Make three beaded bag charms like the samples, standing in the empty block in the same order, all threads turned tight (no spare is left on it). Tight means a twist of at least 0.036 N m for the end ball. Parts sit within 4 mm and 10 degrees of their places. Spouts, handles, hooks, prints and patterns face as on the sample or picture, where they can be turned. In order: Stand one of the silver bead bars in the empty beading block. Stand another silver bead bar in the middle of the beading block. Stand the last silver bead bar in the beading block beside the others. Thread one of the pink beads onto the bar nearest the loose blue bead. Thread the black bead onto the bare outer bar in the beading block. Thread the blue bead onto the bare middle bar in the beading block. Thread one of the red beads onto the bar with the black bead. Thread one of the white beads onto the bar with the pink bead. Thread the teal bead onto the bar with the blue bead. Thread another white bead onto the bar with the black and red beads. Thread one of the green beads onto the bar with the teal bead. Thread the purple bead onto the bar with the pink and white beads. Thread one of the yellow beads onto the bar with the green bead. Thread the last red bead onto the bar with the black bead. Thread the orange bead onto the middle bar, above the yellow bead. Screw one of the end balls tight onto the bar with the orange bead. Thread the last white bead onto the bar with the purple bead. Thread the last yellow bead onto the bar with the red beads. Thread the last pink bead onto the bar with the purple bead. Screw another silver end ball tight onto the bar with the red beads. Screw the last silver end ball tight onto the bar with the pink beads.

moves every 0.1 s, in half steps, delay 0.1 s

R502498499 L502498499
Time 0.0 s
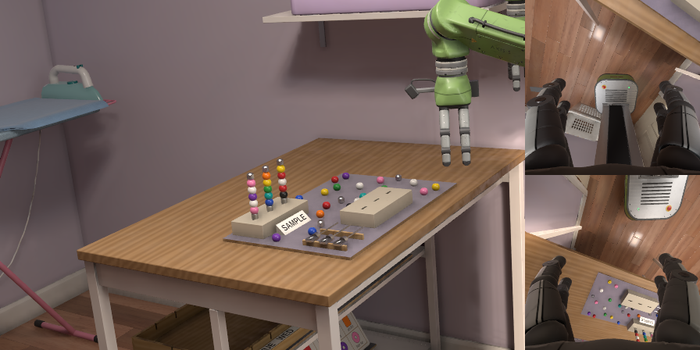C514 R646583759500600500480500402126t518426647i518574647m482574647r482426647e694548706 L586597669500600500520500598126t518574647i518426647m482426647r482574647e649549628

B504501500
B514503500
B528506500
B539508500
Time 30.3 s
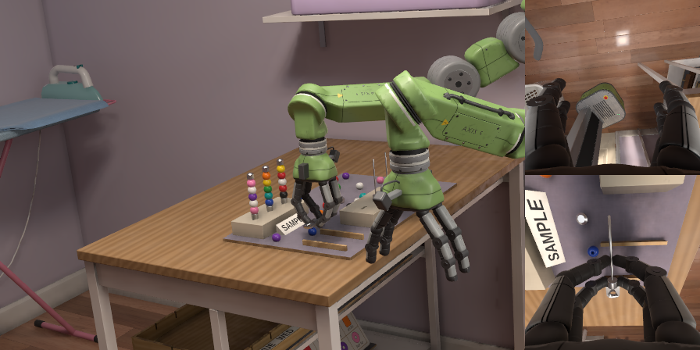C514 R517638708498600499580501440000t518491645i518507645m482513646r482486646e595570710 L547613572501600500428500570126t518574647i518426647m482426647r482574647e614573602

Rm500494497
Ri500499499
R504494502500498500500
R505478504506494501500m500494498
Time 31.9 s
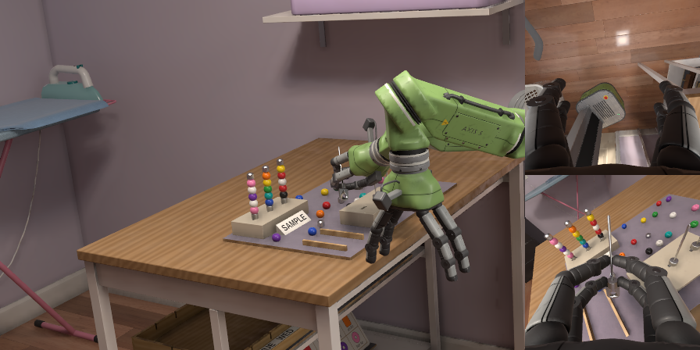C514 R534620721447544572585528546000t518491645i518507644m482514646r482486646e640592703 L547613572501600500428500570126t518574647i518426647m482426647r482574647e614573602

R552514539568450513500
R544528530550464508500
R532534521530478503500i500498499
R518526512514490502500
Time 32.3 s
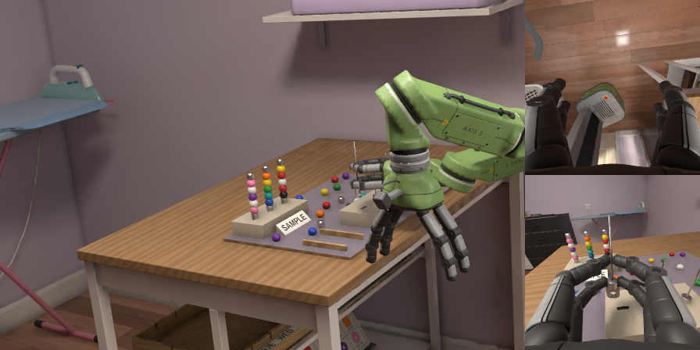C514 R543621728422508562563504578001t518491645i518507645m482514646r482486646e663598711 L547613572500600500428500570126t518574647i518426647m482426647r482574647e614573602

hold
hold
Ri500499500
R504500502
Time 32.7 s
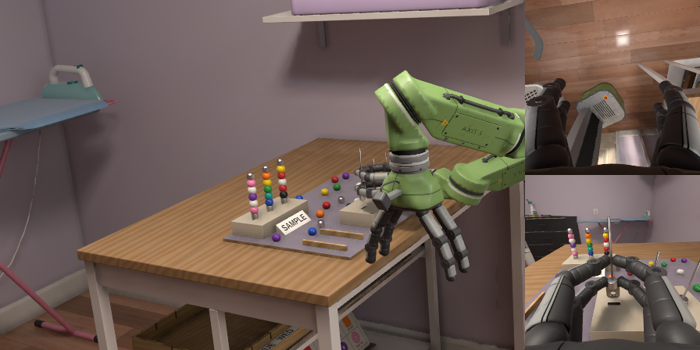C514 R545625729419504559559500581000t518491645i518507645m482514646r482486646e666598712 L547613572501600500428500570126t518574647i518426647m482426647r482574647e614573602

R504508502497500500500
R503516505496498501500
R502518503496498501500
R501516502
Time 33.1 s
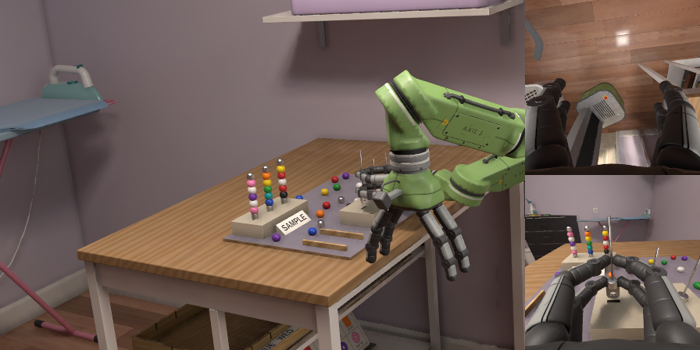C514 R545627729419504559559501581001t518491645i518507645m482514646r482486646e666598712 L547613572500600500428500570126t518574647i518426647m482426647r482574647e614573602

R502520499
R503524500
R503526500
R501526502i500499499
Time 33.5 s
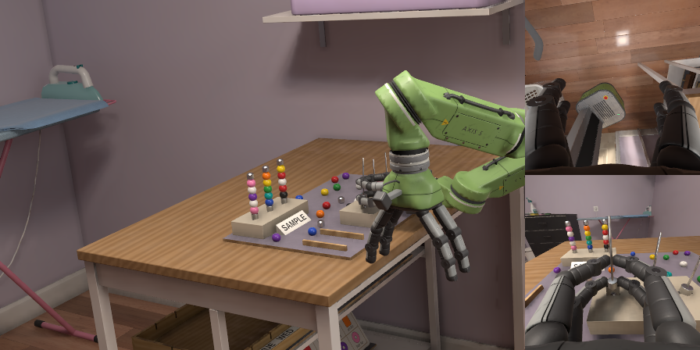C514 R545631730419505558558502581000t518491645i518507645m482514646r482486646e665599712 L547613572500600500428500570126t518574647i518426647m482426647r482574647e614573602

R503518500
hold
Rm500495498r500505498
Rm500494498r500506498
hold
Rt500497501i500502501m500497499r500503499
Rt500492502i500509502m500502500r500498500
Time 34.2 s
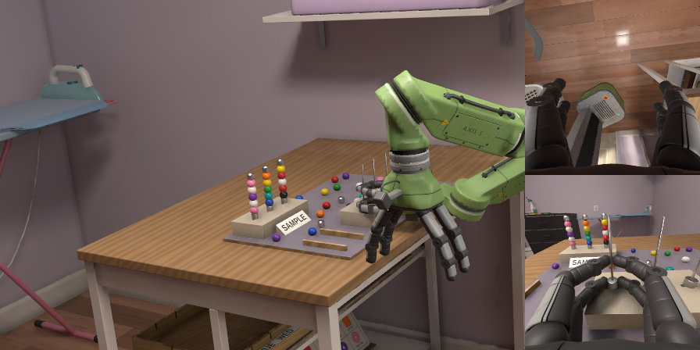C514 R545634730419505558558502581000t518491645i518507644m482514646r482486646e664599711 L547613572500600500428500570126t518574647i518426647m482426647r482574647e614573602

Rt500489502i500513502m500506500r500494500
Rm500507500r500494500
R501498502
Rm500502500
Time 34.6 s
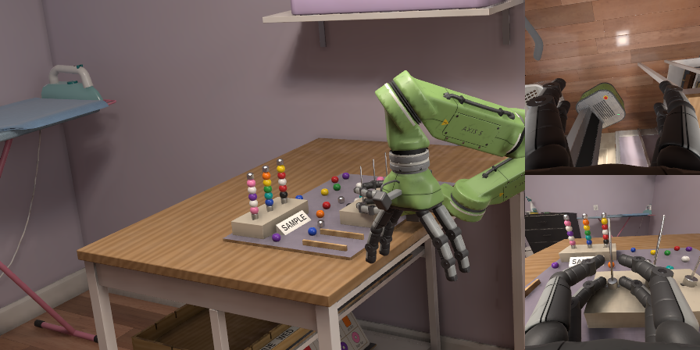C514 R545635730419505558558502581017t518482647i518516646m482517646r482483646e664599711 L547613572501600500428500570126t518574647i518426647m482426647r482574647e614573602

hold
R504496499
R519488489494506499500
R533476477485512496500
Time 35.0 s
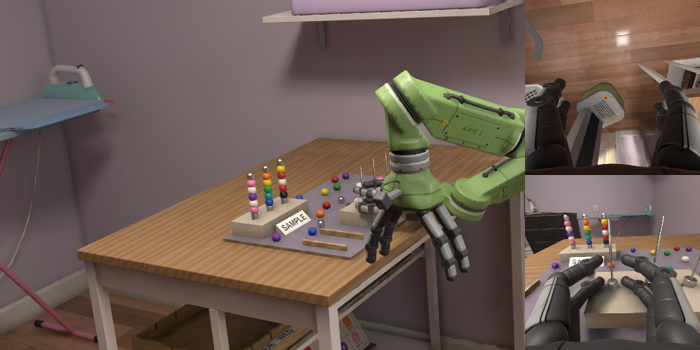C514 R546634729419505559559502581024t518480647i518520647m482521646r482479647e664599711 L547613572501600500428500570126t518574647i518426647m482426647r482574647e614573602

R537464473468522493500
R534458476452534488500
R526448484438544483500
R516440491430548481500
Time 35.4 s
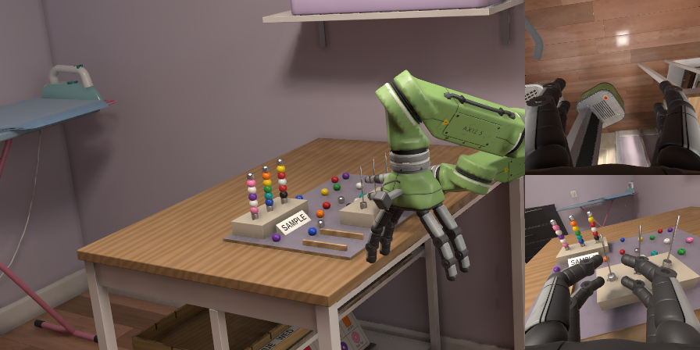C514 R553628724432527569573517566024t518480647i518520647m482520646r482479647e666597713 L547613572500600500428500570126t518574647i518426647m482426647r482574647e614573602

R508436501426550479500
R504434509425552478500
R500434517423554479500
R497436524424554480500
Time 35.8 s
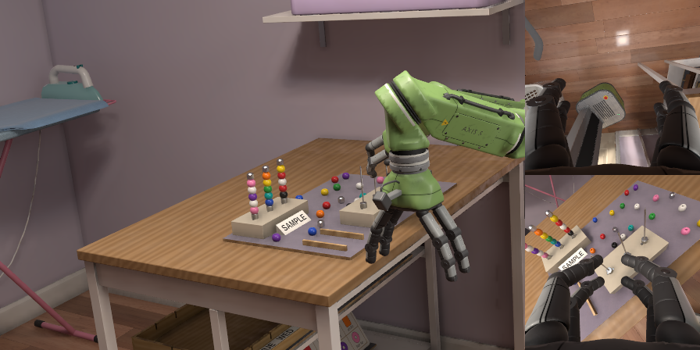C514 R556616725464570561593529522024t518480647i518520647m482520646r482479647e653592708 L547613572501600500428500570126t518574647i518426647m482426647r482574647e614573602

R493438532424554480500
R488442538426552479500
R484454546434546483500
R486474549446538487500
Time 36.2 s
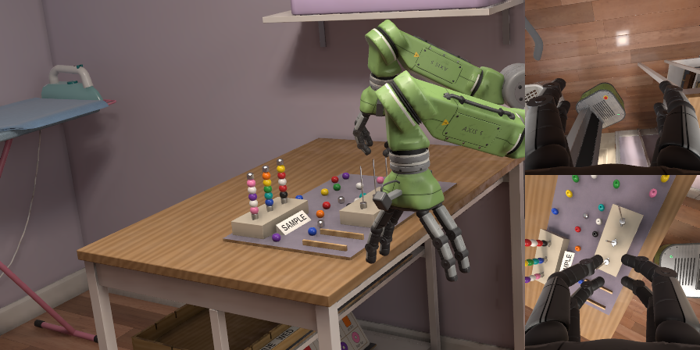C514 R554605730492597524595514473024t518480647i518520647m482520646r482479647e632578711 L547613572500600500428500570126t518574647i518426647m482426647r482574647e614573602

R492506537463526490500
R498530521478514494500
R500528507
R501510502498502501500
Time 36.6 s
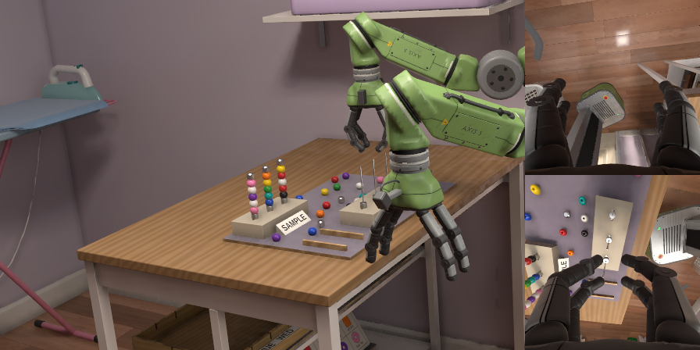C514 R553608736501600500590499456024t518480647i518520647m482520646r482479647e623571719 L547613572500600500428500570126t518574647i518426647m482426647r482574647e614573602

hold
R503498500
B501500499
B506497491
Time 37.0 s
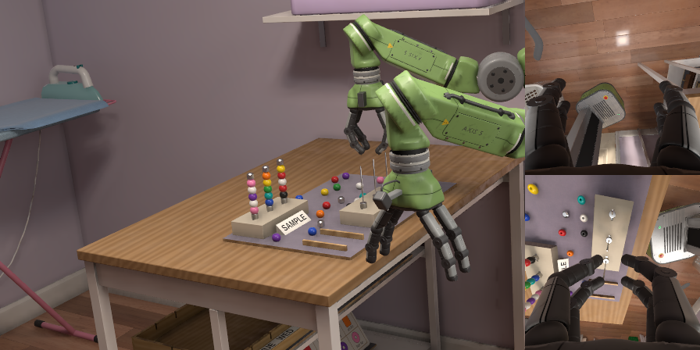C514 R553608736500600500590500456024t518480647i518520647m482520646r482479647e623572719 L547613572500600500428500570126t518574647i518426647m482426647r482574647e614573602

B516493476
B527488459
B536483445
B542479435
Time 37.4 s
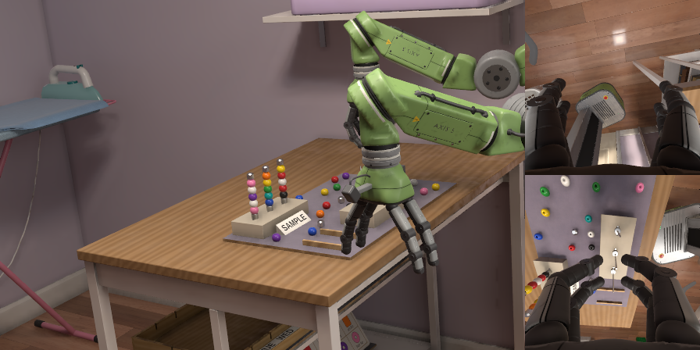C514 R554607750500600501586500449024t518480647i518520647m482520646r482479647e621573726 L534613587500600501435499576126t518574647i518426647m482426647r482574647e606573609

B545478431
B544478433
B539481440
B531485451
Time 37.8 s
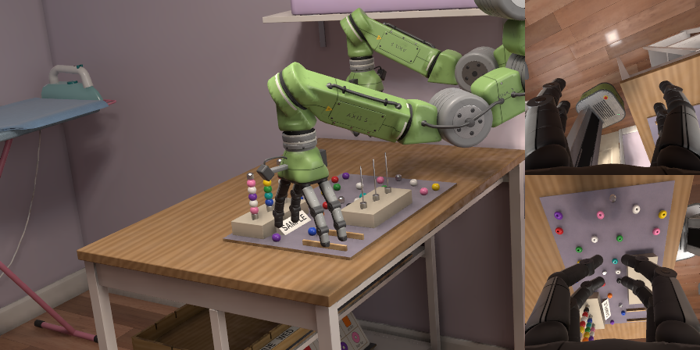C514 R557609786501600500574499433024t518480647i518520647m482520646r482479647e620573747 L506613630501600500451501587126t518574647i518426647m482426647r482574647e582573636

B521490466
B510495484
hold
hold
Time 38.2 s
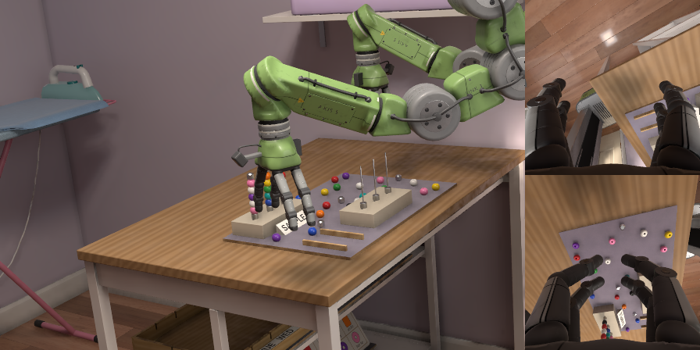C514 R562608800500600500568500427024t518480647i518520647m482520646r482479647e622572758 L498613649501600500458501591126t518574647i518426647m482426647r482574647e572573652

hold
hold
hold
hold
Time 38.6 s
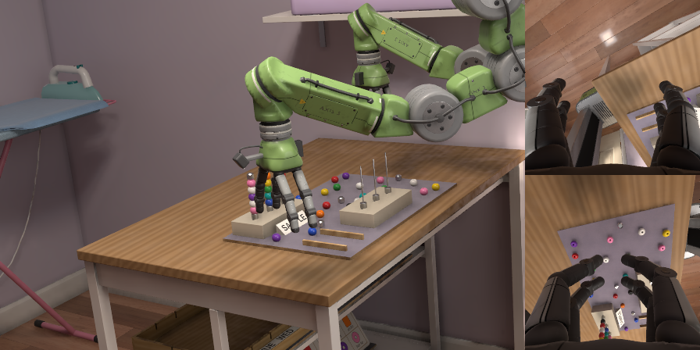C514 R562608798500600500568500427024t518480647i518520647m482520646r482479647e621573758 L498613647501600500458500591126t518574647i518426647m482426647r482574647e572573651

hold
hold
hold
hold
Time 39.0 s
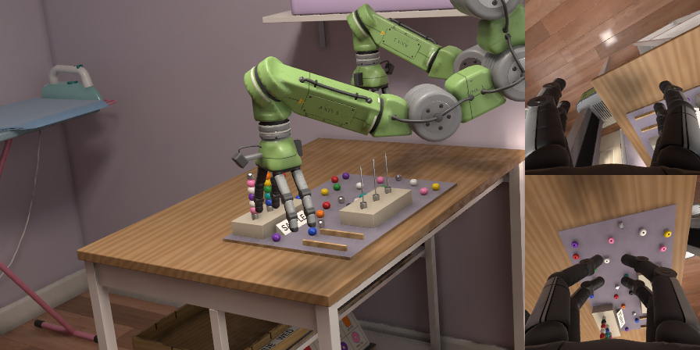C514 R562608799500600500568500427024t518480647i518520647m482520646r482479647e621573758 L498613647501600500458500591126t518574647i518426647m482426647r482574647e572573652

R502520499500498500500
R502542499500494500500e505522497
R502570499500484500500e513528491
R502590499500476500500
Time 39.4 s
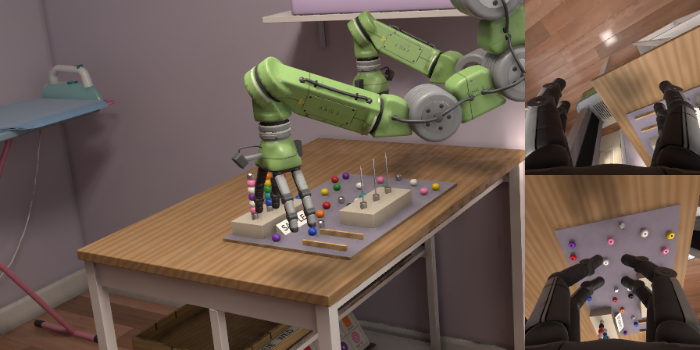C514 R561614799501600500571500429024t518480647i518520647m482520646r482479647e621575758 L498613647501600500458500591126t518574647i518426647m482426647r482574647e572573652

R502602496501470502500
R500598497500472503500
R503582498500480503500
R502560499501488502500
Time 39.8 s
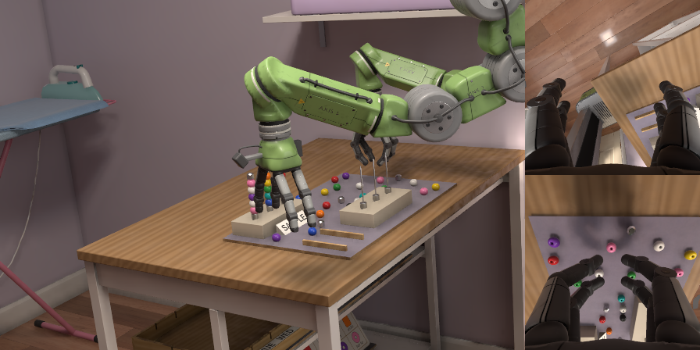C514 R561635798501600499583499444024t518480647i518520647m482520646r482479647e624583756 L498613647501600500458500591126t518574647i518426647m482426647r482574647e572573652

R502532499
hold
hold
hold
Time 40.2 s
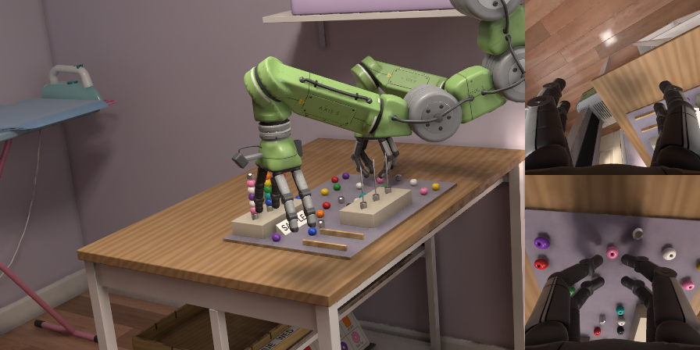C514 R561640798500600500585500447024t518480647i518520647m482520646r482479647e625586755 L498613647501600500458500591126t518574647i518426647m482426647r482574647e572573652

R503512500
R503526500t500504500i500497500m500498500r500503500
R503532500t500506500i500495500m500496500r500505500
R501528502i500495500m500496500
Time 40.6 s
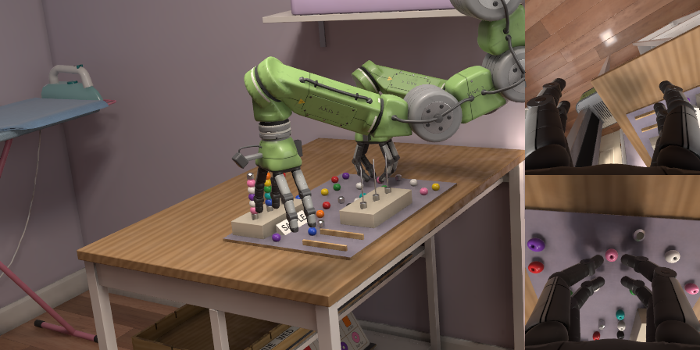C514 R561644798500600500585500447021t518482647i518519647m482520646r482480647e625587755 L498613647501600500458500591126t518574647i518426647m482426647r482574647e572573652

R500516500i500496500m500496500r500504500
Rt500503499i500496499m500498499r500503499
Rt500506497i500491496m500493497r500507497
hold
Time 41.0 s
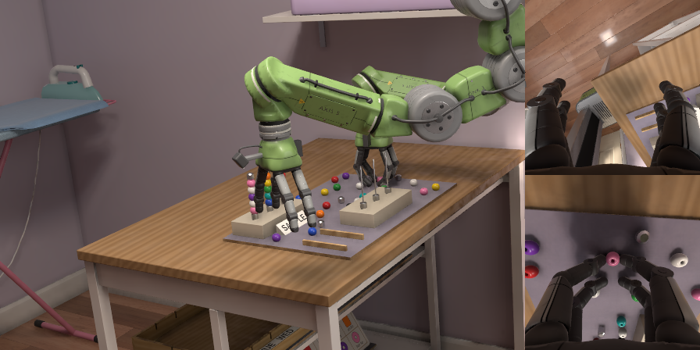C514 R561647798500600500585500447016t518485647i518517647m482515646r482485646e625588755 L498613647501600500458500591126t518574647i518426647m482426647r482574647e572573652

Rt500507498i500490497m500494498r500506498
Rt500506498
Ri500491498m500499500
hold
hold
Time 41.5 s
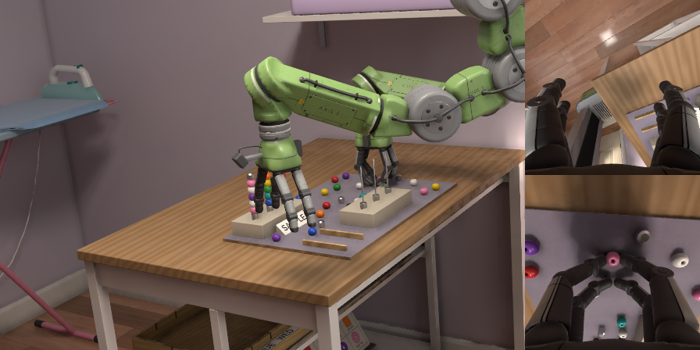C514 R561647798500600500585500447014t518486646i518516646m482509643r482492644e625588755 L498613647501600500458500591126t518574647i518426647m482426647r482574647e572573652

R502480496498500501500
R501456487498498501500
R495430469501492502500
R492418447500486500500
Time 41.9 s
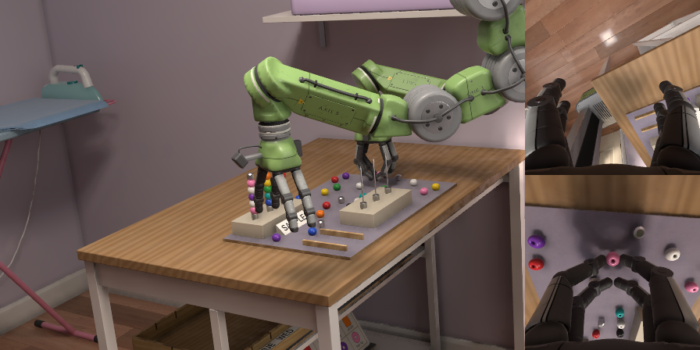C514 R561641796500600500586500448014t518486646i518516647m482509644r482492644e625587755 L498613647501600500458500591126t518574647i518426647m482426647r482574647e572573652

R487418431500478500500
R484426420499472498500
R483438414499470498500
R480446411499470498500
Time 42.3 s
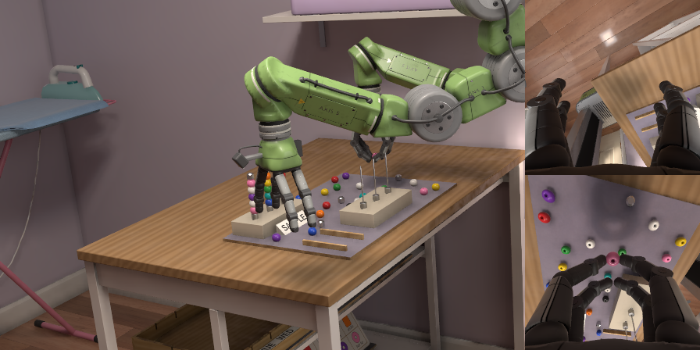C514 R558627784499600501592501461014t518486646i518516647m482509644r482492644e626583750 L498613647501600500458500591126t518574647i518426647m482426647r482574647e572573652

R481452408499468498500
R481456405498468501500e496464474 Le500502500
R482460402498468501500
R481464401497468500500
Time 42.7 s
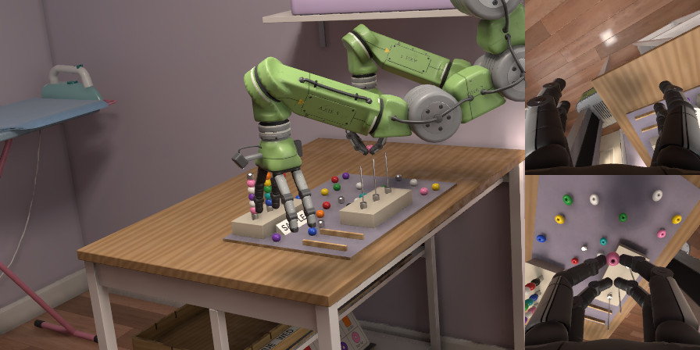C514 R553615762499600501599501485014t518486646i518516647m482509644r482492644e625577744 L498613647501600500458500591126t518574647i518426647m482426647r482574647e572573652

R479472399499470498500
R479474399500472500500i500490496
R480482396498476501500
R481490401498482501500
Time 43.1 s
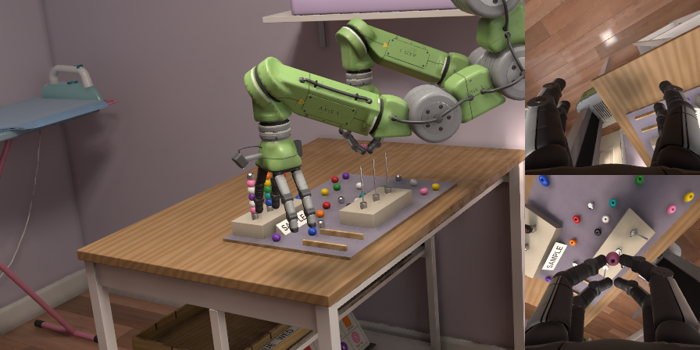C514 R549610743500600501600500505014t518486646i518516647m482509644r482492644e622571738 L498613647501600500458500591126t518574647i518426647m482426647r482574647e571573652

R486504422498488501500
R492514447
R497514475
R500504493
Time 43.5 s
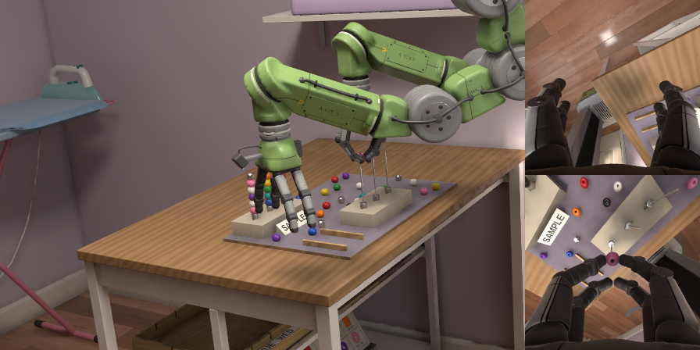C514 R545611726500600501599500514014t518485646i518516646m482509644r482492644e619572733 L498613647501600500458500591126t518574647i518426647m482426647r482574647e571573652

hold
hold
hold
hold
R503510500499500498500
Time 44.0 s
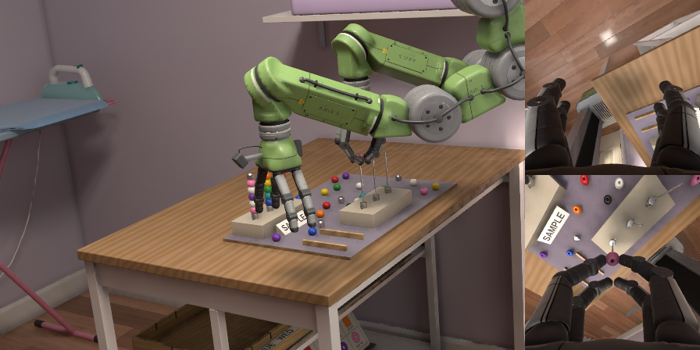C514 R545611725499600500599501514014t518485646i518516646m482509644r482492644e618572733 L498613647501600500458500591126t518574647i518426647m482426647r482574647e572573652

R503524500
R503540500e506516501
R501552502e508518501
R503566500
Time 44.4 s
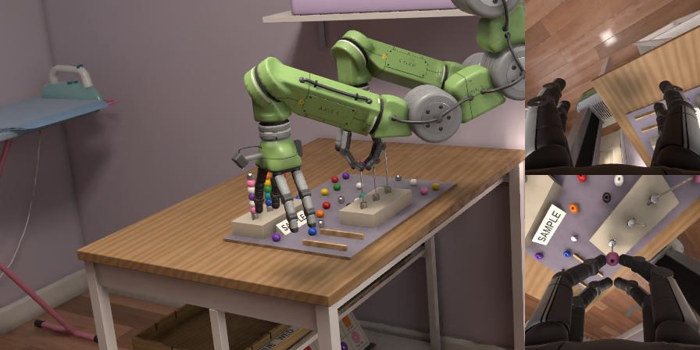C514 R545616725500600500599500514014t518485646i518516646m482509644r482492644e619574733 L498613647501600500458500591126t518574647i518426647m482426647r482574647e572573652

R503576500
R503570500
R503556500t500505499i500493498
R503530500t500502499i500498499
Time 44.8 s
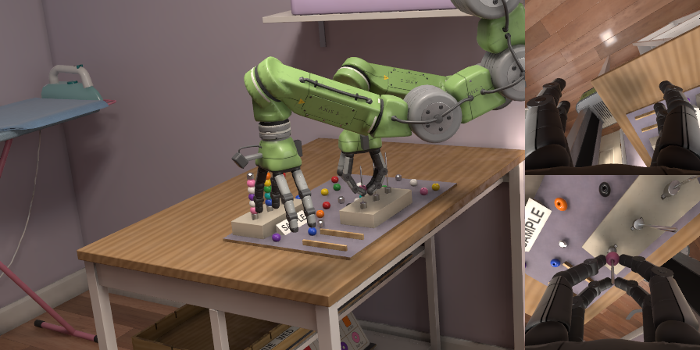C514 R545631725501600500599499514014t518485646i518516646m482509644r482492644e620581733 L498613647501600500458500591126t518574647i518426647m482426647r482574647e571573652

Rt500499500i500501500r500499500
Ri500501500m500502500r500498500
Rt500498500i500502500m500503500r500497500
Rt500498500i500502500m500504500r500497500
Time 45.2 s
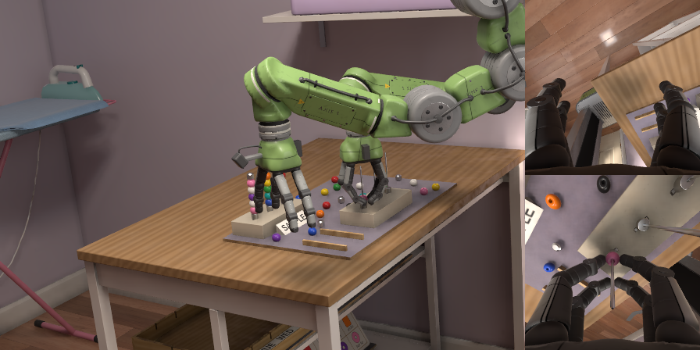C514 R545635725500600500599500514017t518484647i518518647m482509644r482492644e621582733 L498613647501600500458500591126t518574647i518426647m482426647r482574647e571573652

R503500500t500497500i500503500r500496501
Rt500497500i500502500m500505502r500494502
Rm500506502r500493502
Rm500506502r500493502
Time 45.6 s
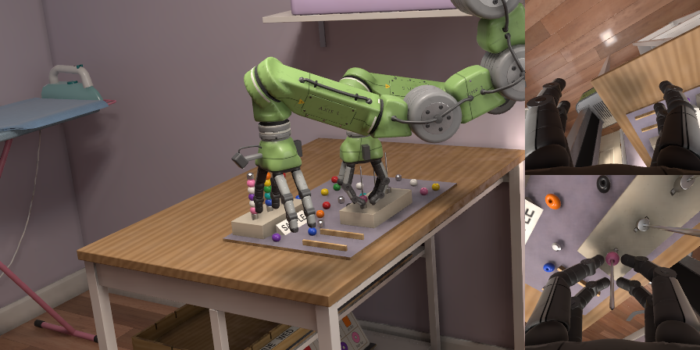C514 R545635725500600500599500514023t518481647i518520647m482514644r482487644e621582733 L498613647501600500458500591126t518574647i518426647m482426647r482574647e571573652

hold
Rm500503501r500497501
hold
hold
R501478502500504500500r500499500
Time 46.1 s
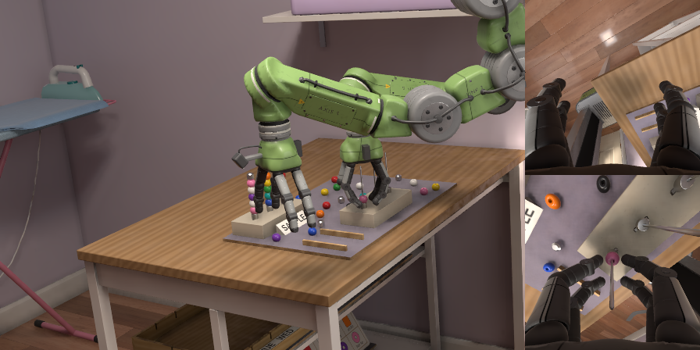C514 R545635725500600500599500514024t518480647i518520647m482520646r482481646e621582733 L498613647501600500458500591126t518574647i518426647m482426647r482574647e571573652

R502456503500510500500
R499432508500532500500
R499420516500554500500
R495420523500572500500
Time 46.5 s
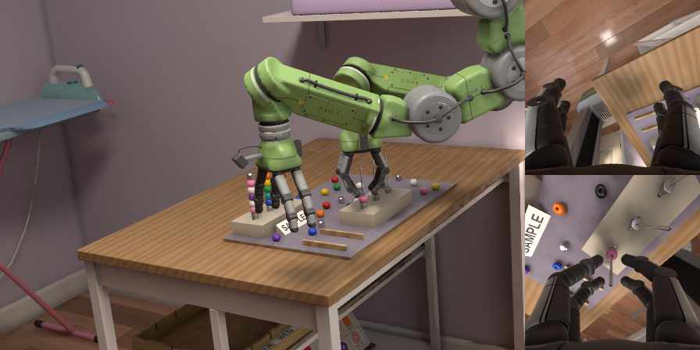C514 R545627726500600500600500503024t518480647i518520647m482520646r482480646e620580733 L498613647501600500458500591126t518574647i518426647m482426647r482574647e571573652

R494434529499580498500
R491444536499584498500
R490452541502584499500
R488462548502584499500
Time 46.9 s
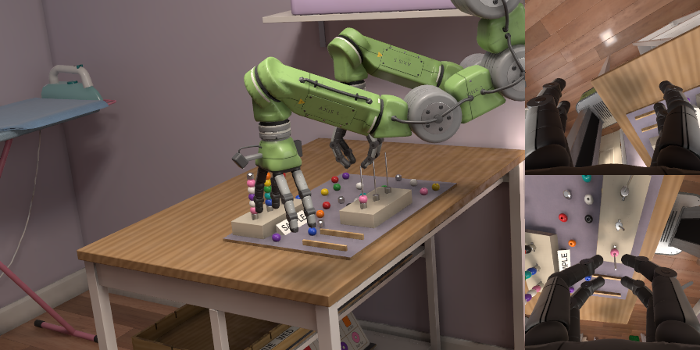C514 R543613732500600499586500450024t518480647i518520647m482520646r482480646e616574735 L498613647501600500458500591126t518574647i518426647m482426647r482574647e571573652

R487474554500584500500
R486490557500582500500
R486506557500582500500
R488524553500584500500
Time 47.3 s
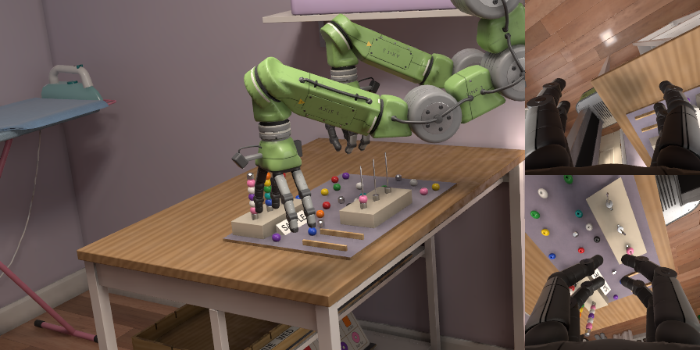C514 R540607743500600499541500409024t518480647i518520647m482520646r482480646e612572739 L498613647501600500458500591126t518574647i518426647m482426647r482574647e571573652

R490538544502584499500
R493548535502584499500
R494554529500584500500
R496560522501584502500
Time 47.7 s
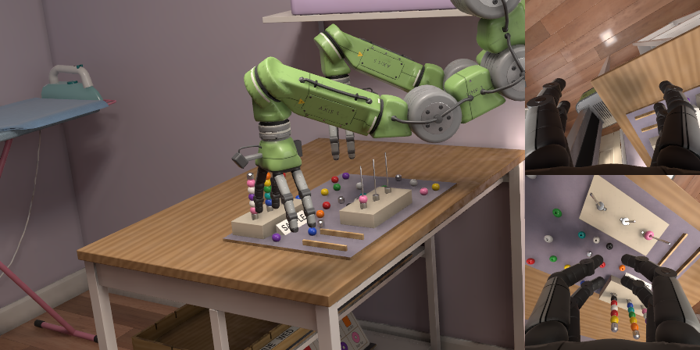C514 R537614752501600500481500402024t518480647i518520647m482520646r482480646e608579743 L498613647501600500458500591126t518574647i518426647m482426647r482574647e572573652

R500564517501582502500
R501576512500576500500
R501584509500566500500
R502574506501544502500
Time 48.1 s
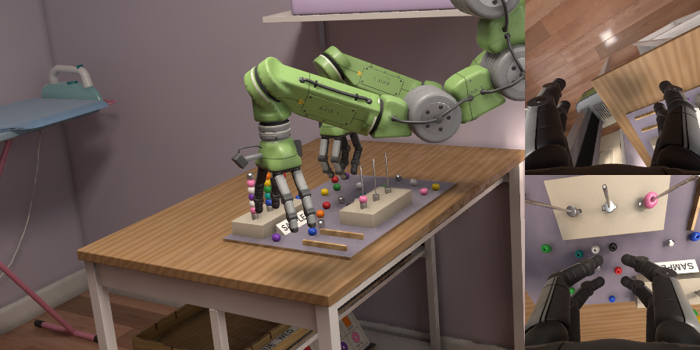C514 R536626756500600500435500424024t518480647i518520647m482520646r482480646e609588744 L498613647501600500458500591126t518574647i518426647m482426647r482574647e572573652

R504556502501522502500
R506530501
R504512499498502501500
hold
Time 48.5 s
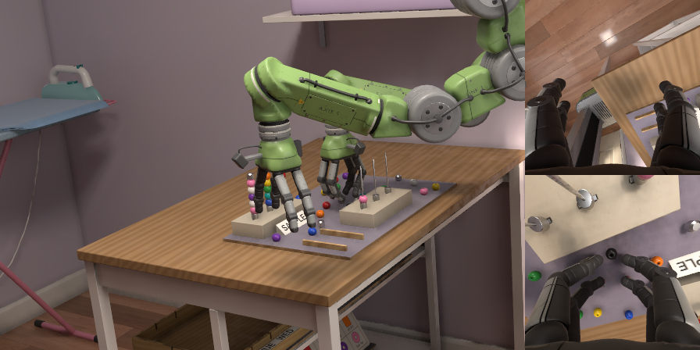C514 R536640757501600500417500445024t518480647i518520647m482520646r482480646e611591744 L498613647501600500458500591126t518574647i518426647m482426647r482574647e572573652

hold
R504510502
R503522505503500500500t500503500i500497500m500498500r500502500
R502528503t500505500i500495500m500496500r500505500
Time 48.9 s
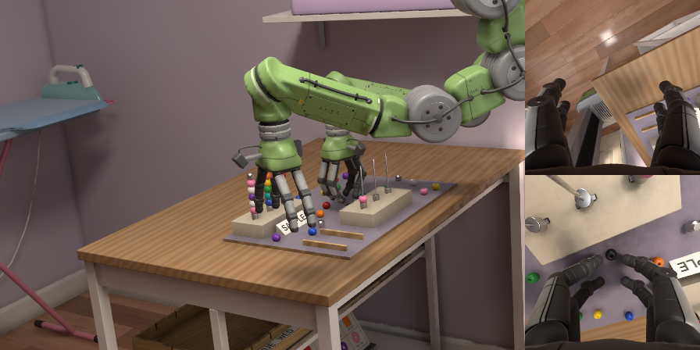C514 R536642757500600499416500445024t518480647i518520647m482520646r482480646e611591744 L498613647501600500458500591126t518574647i518426647m482426647r482574647e572573652

R503526500t500505500i500495500m500496500
R503516500i500496500m500496500r500505500
Rt500503499i500495499m500496499r500503499
Rt500506497i500491497m500493497r500507497
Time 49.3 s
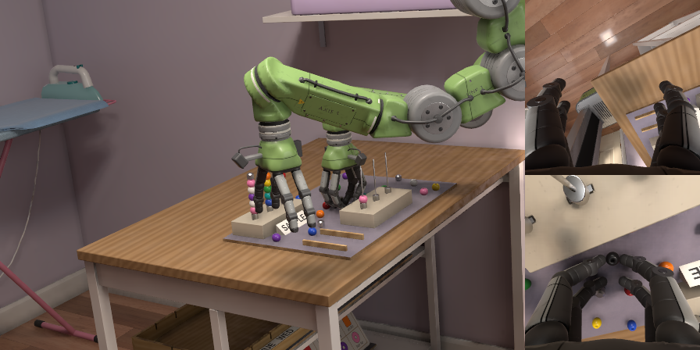C514 R536647757500600500416500445017t518484647i518517647m482516646r482484646e612591744 L498613647501600500458500591126t518574647i518426647m482426647r482574647e572573652

hold
Rt500507497i500490496m500495498r500505498
Ri500490497
Rt500506498
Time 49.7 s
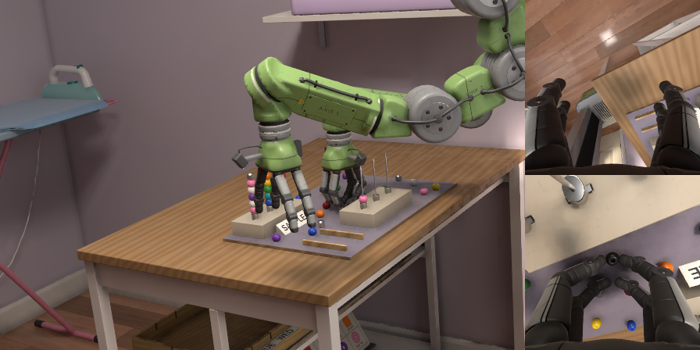C514 R536647757500600500416500445015t518485646i518516647m482510644r482490644e612591744 L498613647501600500458500591126t518574647i518426647m482426647r482574647e571573652

hold
hold
R506484501
R508462501
